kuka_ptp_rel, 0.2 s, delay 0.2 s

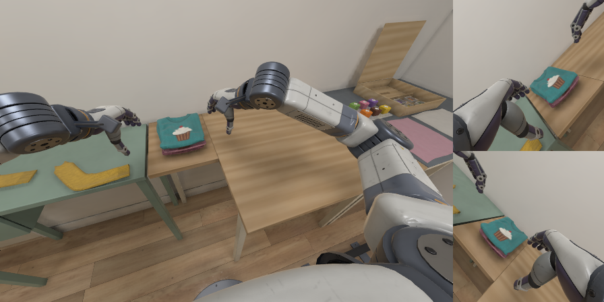R joints 70 50 -53 124 53 -77 47, 546 -139 190, 25 12 -96, 91 32 28, 84, tips 15 -3 125, 21 96 125, 4 96 125, -13 97 122, -28 97 106. L joints 95 54 -83 124 56 -65 59, 546 127 190, 26 -12 -96, -91 31 -28, 83, tips 15 2 124, 21 -96 125, 4 -95 125, -12 -96 122, -28 -96 107. Torso joints 581. Base. Head -18 46. Camera 126 -25 494, 66 -22 -72, -31 -95 0

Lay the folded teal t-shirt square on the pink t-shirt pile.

R: PTP_REL {A1 1.52, A2 0.31, A3 0.78, A4 -1.63, A5 3.56, A6 -1.65, A7 -1.82}
R: GRIP(94.5)
R: SET_thumb({thumb_x 0.5, thumb_y -2.3, thumb_z -0.5})
R: SET_index({index_x 0.0, index_y 2.4, index_z 0.0})
R: SET_middle({middle_x 0.0, middle_y 1.1, middle_z 0.0})
R: SET_ring({ring_x 0.0, ring_y 2.2, ring_z 0.1})
R: SET_little({little_x 0.0, little_y 1.4, little_z -1.1})
L: PTP_REL {A1 1.28, A2 0.26, A3 0.70, A4 -1.53, A5 3.75, A6 -1.58, A7 -2.29}
L: GRIP(94.8)
L: SET_thumb({thumb_x -0.1, thumb_y 2.5, thumb_z -0.5})
L: SET_index({index_x 0.0, index_y -1.5, index_z 0.0})
L: SET_middle({middle_x 0.5, middle_y -2.7, middle_z 0.0})
L: SET_ring({ring_x -0.1, ring_y -1.7, ring_z 0.0})
L: SET_little({little_x 0.0, little_y -1.5, little_z -0.8})
